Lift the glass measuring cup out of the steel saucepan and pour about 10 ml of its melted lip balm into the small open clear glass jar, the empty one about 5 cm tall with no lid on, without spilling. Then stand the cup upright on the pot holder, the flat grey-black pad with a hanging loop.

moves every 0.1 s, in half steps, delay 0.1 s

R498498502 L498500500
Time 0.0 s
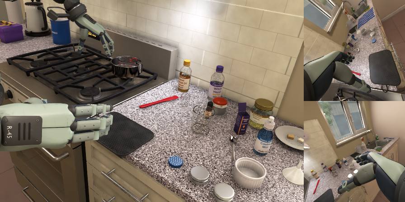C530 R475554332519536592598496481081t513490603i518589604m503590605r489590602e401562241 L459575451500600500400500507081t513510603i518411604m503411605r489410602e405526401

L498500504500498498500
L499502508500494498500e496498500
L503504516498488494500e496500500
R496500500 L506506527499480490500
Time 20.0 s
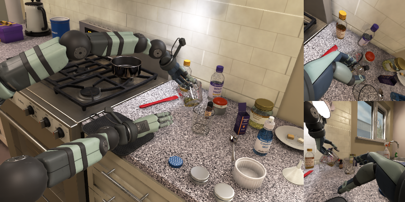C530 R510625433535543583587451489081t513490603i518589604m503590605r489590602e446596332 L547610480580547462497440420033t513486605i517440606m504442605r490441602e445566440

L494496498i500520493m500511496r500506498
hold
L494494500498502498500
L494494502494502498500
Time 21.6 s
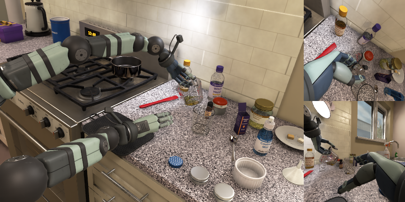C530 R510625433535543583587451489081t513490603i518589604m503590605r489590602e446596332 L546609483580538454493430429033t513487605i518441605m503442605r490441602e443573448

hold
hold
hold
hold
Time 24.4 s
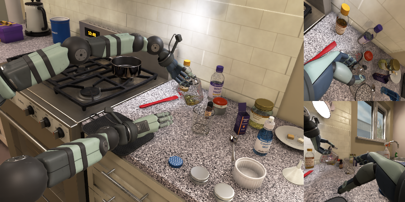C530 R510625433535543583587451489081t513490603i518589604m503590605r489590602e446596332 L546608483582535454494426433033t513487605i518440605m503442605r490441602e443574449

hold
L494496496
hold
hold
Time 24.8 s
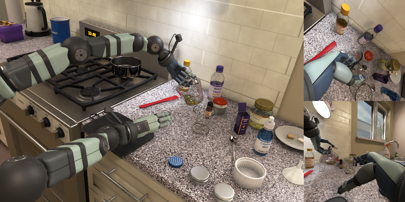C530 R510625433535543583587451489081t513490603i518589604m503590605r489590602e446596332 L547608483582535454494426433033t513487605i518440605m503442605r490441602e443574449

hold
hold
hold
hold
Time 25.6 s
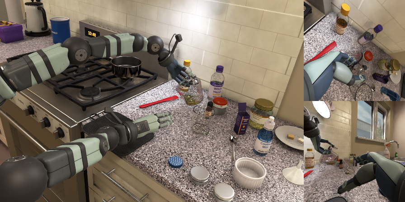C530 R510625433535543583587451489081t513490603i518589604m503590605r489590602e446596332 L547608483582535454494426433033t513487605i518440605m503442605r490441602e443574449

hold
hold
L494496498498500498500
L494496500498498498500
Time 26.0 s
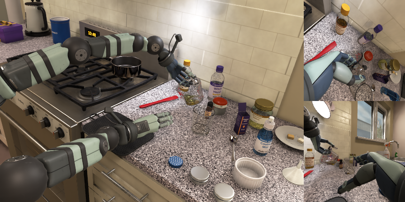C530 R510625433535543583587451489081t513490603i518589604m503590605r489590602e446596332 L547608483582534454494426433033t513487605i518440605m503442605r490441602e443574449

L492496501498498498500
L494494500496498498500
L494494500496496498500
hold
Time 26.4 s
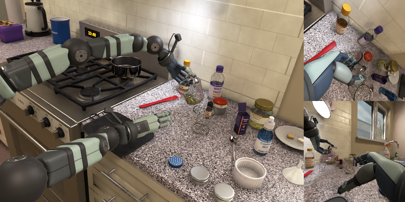C530 R510625433535543583587451489081t513490603i518589604m503590605r489590602e446596332 L547608485583532455494424435033t513487605i518440605m503442605r490441602e443575450

L494496496
L494496496498500500500
hold
hold
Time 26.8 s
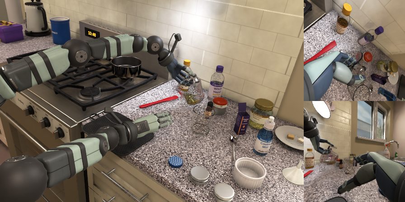C530 R510625433535543583587451489081t513490603i518589604m503590605r489590602e446596332 L547608485584531455495423436033t513487605i518440605m503442605r490441602e443576451

hold
hold
hold
hold
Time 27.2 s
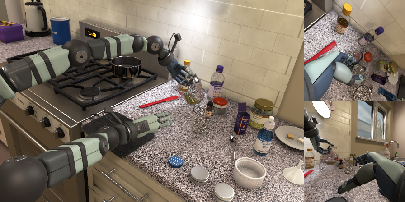C530 R510625433535543583587451489081t513490603i518589604m503590605r489590602e446596332 L547608485584531455495423436033t513487605i518440605m503442605r490441602e443577451

hold
hold
hold
hold
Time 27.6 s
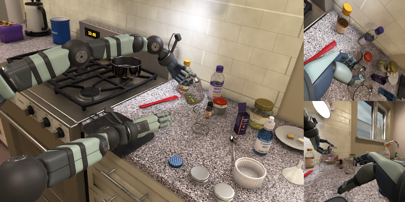C530 R510625433535543583587451489081t513490603i518589604m503590605r489590602e446596332 L547608485584531455495423436033t513487605i518440605m503442605r490441602e443577451

L492496495
hold
L492496497498498498500
hold
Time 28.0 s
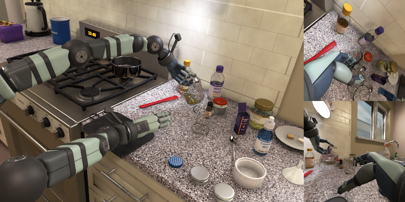C530 R510625433535543583587451489081t513490603i518589604m503590605r489590602e446596332 L547608485584531455495423436033t513487605i518440605m503442605r490441602e443577451

L492494497496498498500
L492494497
L492496497498498498500
L494496498
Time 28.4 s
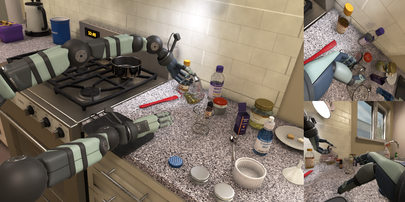C530 R510625433535543583587451489081t513490603i518589604m503590605r489590602e446596332 L547607486585529456494422438033t513487605i518440605m503442605r490441602e442576451

hold
L492496495
hold
hold
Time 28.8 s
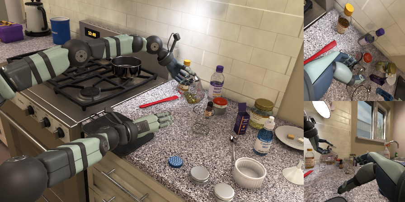C530 R510625433535543583587451489081t513490603i518589604m503590605r489590602e446596332 L547607486585528456494421438033t513487605i518440605m503442605r490441602e442577452

hold
hold
hold
hold
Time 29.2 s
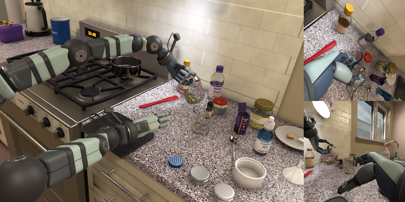C530 R510625433535543583587451489081t513490603i518589604m503590605r489590602e446596332 L547607486585528456494421438033t513487605i518440605m503442605r490441602e442576452

hold
hold
hold
hold
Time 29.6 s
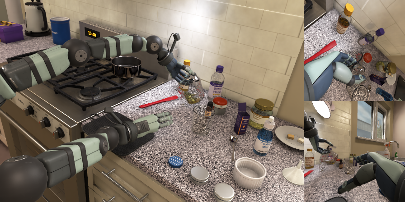C530 R510625433535543583587451489081t513490603i518589604m503590605r489590602e446596332 L547607486585528456494421438033t513487605i518440605m503442605r490441602e442576452

hold
hold
Lt501465489i499520494
hold
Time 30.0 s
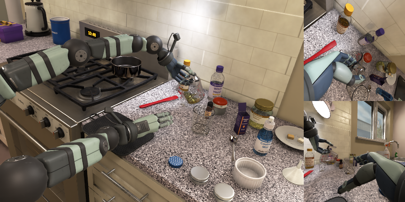C530 R510625433535543583587451489081t513490603i518589604m503590605r489590602e446596332 L547607486585528456494421438033t513487605i518440605m503442605r490441602e442576452

hold
hold
hold
hold
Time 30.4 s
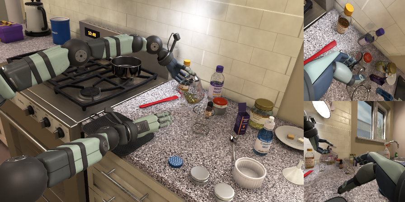C530 R510625433535543583587451489081t513490603i518589604m503590605r489590602e446596332 L547607486585528456494421438033t513486605i518440605m503442605r490441602e442576452

hold
hold
hold
hold
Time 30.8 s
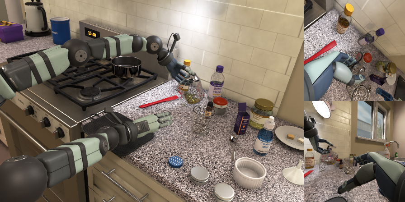C530 R510625433535543583587451489081t513490603i518589604m503590605r489590602e446596332 L547607486585528456494421438033t513486605i518440605m503442605r490441602e442576452

hold
hold
hold
hold
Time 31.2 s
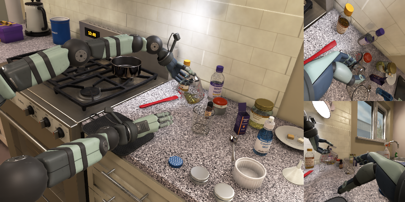C530 R510625433535543583587451489081t513490603i518589604m503590605r489590602e446596332 L547607486585528456494421438033t513486605i518440605m503442605r490441602e442576452

hold
hold
hold
hold
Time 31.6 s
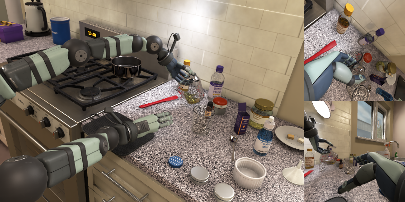C530 R510625433535543583587451489081t513490603i518589604m503590605r489590602e446596332 L547607486585528456494421438033t513486605i518440605m503442605r490441602e442576452

hold
hold
hold
hold
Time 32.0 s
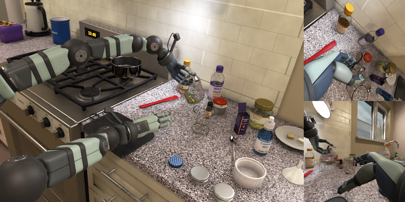C530 R510625433535543583587451489081t513490603i518589604m503590605r489590602e446596332 L547607486585528456494421438033t513486605i518440605m503442605r490441602e442576452

hold
hold
hold
hold
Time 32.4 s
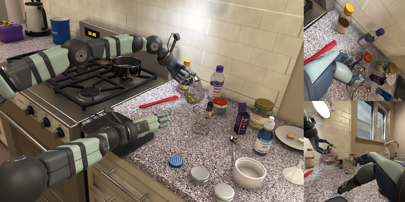C530 R510625433535543583587451489081t513490603i518589604m503590605r489590602e446596332 L547607486585528456494421438033t513486605i518440605m503442605r490441602e442576452

hold
hold
hold
hold
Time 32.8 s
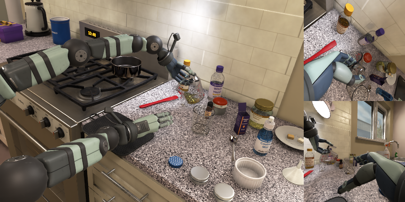C530 R510625433535543583587451489081t513490603i518589604m503590605r489590602e446596332 L547607486585528456494421438033t513486605i518440605m503442605r490441602e442576452

hold
hold
hold
hold
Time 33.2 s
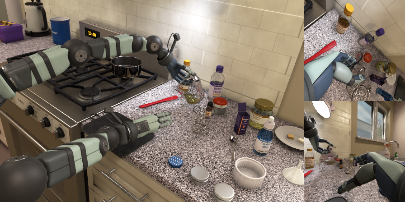C530 R510625433535543583587451489081t513490603i518589604m503590605r489590602e446596332 L547607486585528456494421438033t513486605i518440605m503442605r490441602e442576452

hold
hold
L492496495498500500500
hold
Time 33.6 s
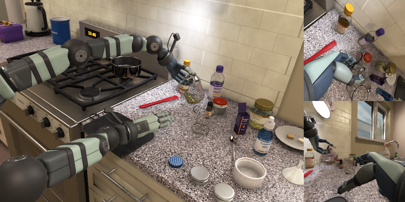C530 R510625433535543583587451489081t513490603i518589604m503590605r489590602e446596332 L547607486585528456494421439033t513486605i518440605m503442605r490441602e442576452

L492496497498498498500
L492496497496498498500
L492494497
L492496499496500498500
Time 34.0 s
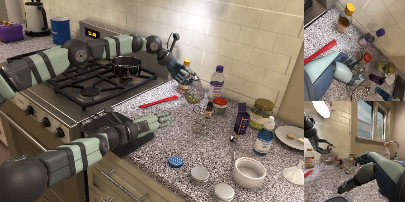C530 R510625433535543583587451489081t513490603i518589604m503590605r489590602e446596332 L547607486586527456494420440033t513486605i518440605m503442605r490441602e442577452

L492496499496498498500
L492496499
L492494495498500498500
L492496495
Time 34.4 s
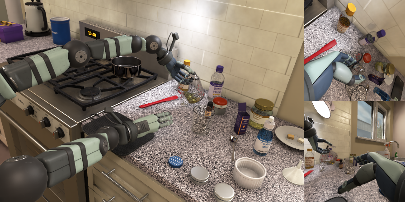C530 R510625433535543583587451489081t513490603i518589604m503590605r489590602e446596332 L547607487586525456494419442033t513486605i518440605m503442605r490441602e442578453

hold
hold
hold
hold
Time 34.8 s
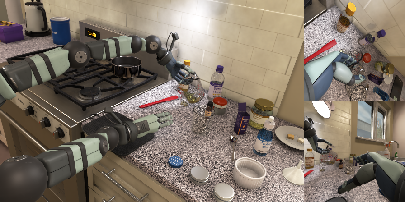C530 R510625433535543583587451489081t513490603i518589604m503590605r489590602e446596332 L547607487586524456494418443033t513486605i518440605m503442605r490441602e442579453

hold
hold
hold
hold
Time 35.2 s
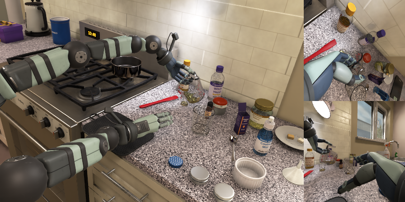C530 R510625433535543583587451489081t513490603i518589604m503590605r489590602e446596332 L547607487586524456494418443033t513486605i518440605m503442605r490441602e442579453

hold
hold
Lt500465488m501512495
hold
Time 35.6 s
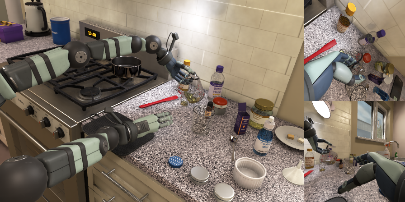C530 R510625433535543583587451489081t513490603i518589604m503590605r489590602e446596332 L547607487586524456494418443033t513486605i518440605m503442605r490441602e442579453

hold
hold
hold
hold
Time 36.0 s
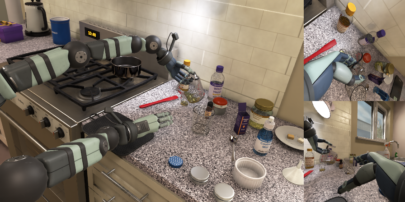C530 R510625433535543583587451489081t513490603i518589604m503590605r489590602e446596332 L547607487586524456494418443033t513487605i518440605m504442605r490441602e442579453

hold
hold
hold
hold
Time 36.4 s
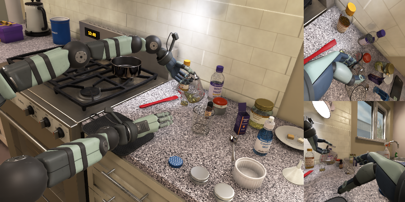C530 R510625433535543583587451489081t513490603i518589604m503590605r489590602e446596332 L547607487586524456494418443033t513487605i518440605m504442605r490441602e442579453

hold
hold
L492496495
L492496495498500500500
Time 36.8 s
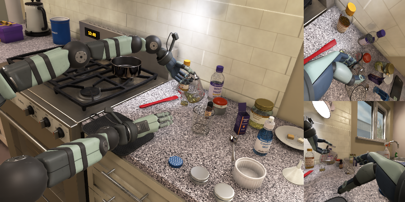C530 R510625433535543583587451489081t513490603i518589604m503590605r489590602e446596332 L547607487586524456494418443033t513487605i518440605m504442605r490441602e442579453

hold
L492496497t502465488i499520493r501506498
hold
hold
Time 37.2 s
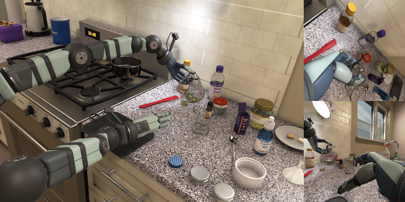C530 R510625433535543583587451489081t513490603i518589604m503590605r489590602e446596332 L547607488586524456494418444033t513487605i518440605m504442605r490441602e442580453

hold
hold
hold
hold
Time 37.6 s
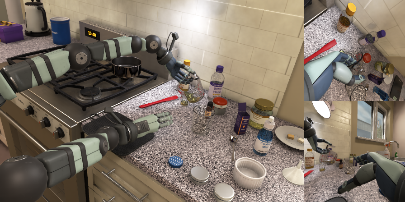C530 R510625433535543583587451489081t513490603i518589604m503590605r489590602e446596332 L546607488586524456494418443033t513487605i517441605m504442605r491441602e442580454

hold
hold
hold
hold
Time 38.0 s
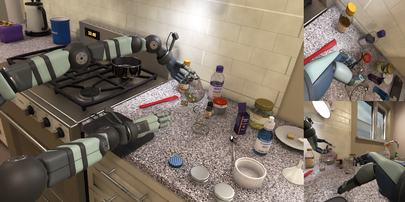C530 R510625433535543583587451489081t513490603i518589604m503590605r489590602e446596332 L547607488586524456494418443033t513487605i517441605m504442605r491441602e442580454

hold
hold
hold
hold
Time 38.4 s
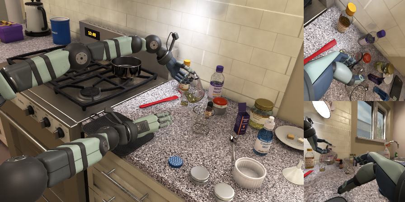C530 R510625433535543583587451489081t513490603i518589604m503590605r489590602e446596332 L547607488586524456494418443033t513487605i517441605m504442605r491441602e442580454

L491496493498500498500
hold
L490496495
hold
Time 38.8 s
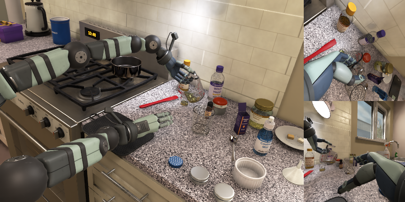C530 R510625433535543583587451489081t513490603i518589604m503590605r489590602e446596332 L546606488587523455493417444033t513487605i517441605m504442605r491441602e442579454

L492496495
Lt503465489r500505499
hold
hold
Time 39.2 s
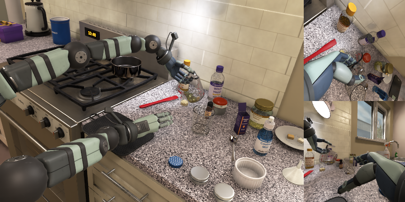C530 R510625433535543583587451489081t513490603i518589604m503590605r489590602e446596332 L546606488586523455493417444033t513487605i517441605m504442605r491441602e442580454

hold
hold
hold
hold
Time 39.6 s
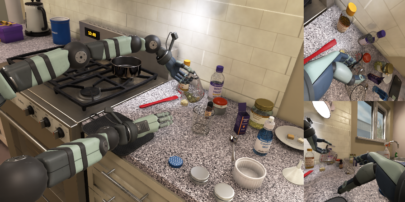C530 R510625433535543583587451489081t513490603i518589604m503590605r489590602e446596332 L546606488586523455493417444033t513487605i517441605m504442605r491441602e442580454

hold
hold
hold
hold
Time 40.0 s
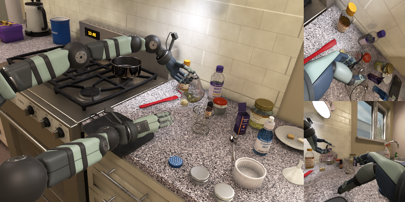C530 R510625433535543583587451489081t513490603i518589604m503590605r489590602e446596332 L546606488586523455493417444033t513487605i517441605m504442605r491441602e442580454

hold
hold
hold
hold
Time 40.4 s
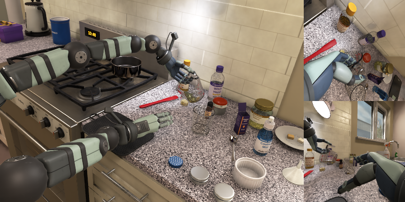C530 R510625433535543583587451489081t513490603i518589604m503590605r489590602e446596332 L546606488586523455493417444033t513487605i517441605m504442605r491441602e442580454

hold
hold
hold
hold
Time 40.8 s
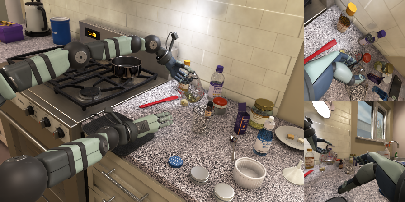C530 R510625433535543583587451489081t513490603i518589604m503590605r489590602e446596332 L546606488586523455493417444033t513487605i517441605m504442605r491441602e442580454

hold
hold
hold
hold
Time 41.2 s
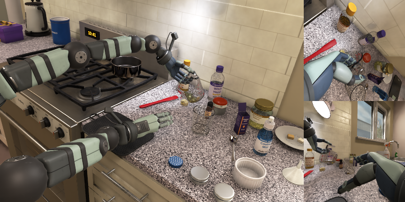C530 R510625433535543583587451489081t513490603i518589604m503590605r489590602e446596332 L546606488586523455493417444033t513487605i517441605m504442605r491441602e442580454

hold
hold
hold
hold
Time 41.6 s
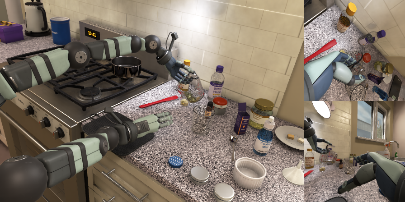C530 R510625433535543583587451489081t513490603i518589604m503590605r489590602e446596332 L546606488586523455493417444033t513487605i517441605m504442605r491441602e442580454

hold
hold
hold
hold
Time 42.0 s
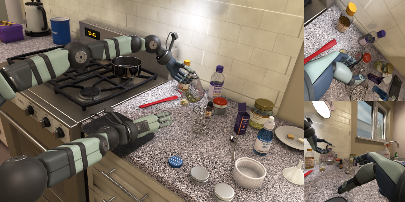C530 R510625433535543583587451489081t513490603i518589604m503590605r489590602e446596332 L546606488586523455493417444033t513487605i517441605m504442605r491441602e442580454

hold
hold
hold
hold
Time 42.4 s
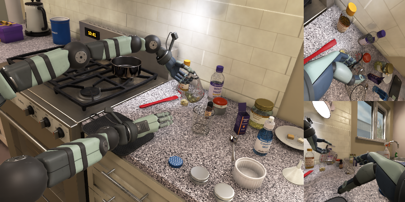C530 R510625433535543583587451489081t513490603i518589604m503590605r489590602e446596332 L546606488586523455493417444033t513487605i517441605m504442605r491441602e442580454

hold
hold
hold
hold
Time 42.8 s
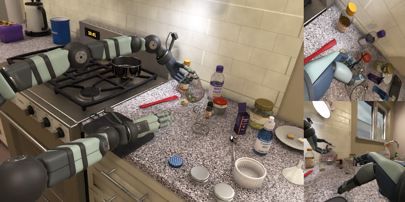C530 R510625433535543583587451489081t513490603i518589604m503590605r489590602e446596332 L546606488586523455493417444033t513487605i517441605m504442605r491441602e442580454

hold
hold
hold
hold
